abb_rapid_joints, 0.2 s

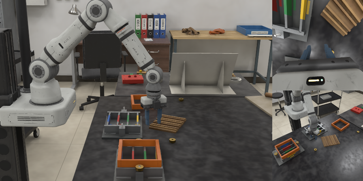R joints 12 40 104 0 36 -122, 583 -108 86, 0 0 -100, 94 35 0, 47. Torso joints 534. Base. Camera 543 -1612 719, -3 95 -31, 100 3 1
MoveAbsJ [11.8,40.0,104.0,0.3,36.1,-122.4], vmax, fine, tool0;
g_MoveTo 46.8;
Set_torso [534.0];
Set_base [0.0,0.0,0.0];

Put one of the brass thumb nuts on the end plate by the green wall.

MoveAbsJ [13.1,46.6,92.4,0.1,41.0,-127.8], vmax, fine, tool0;
Set_base [0.1,0.0,0.0];
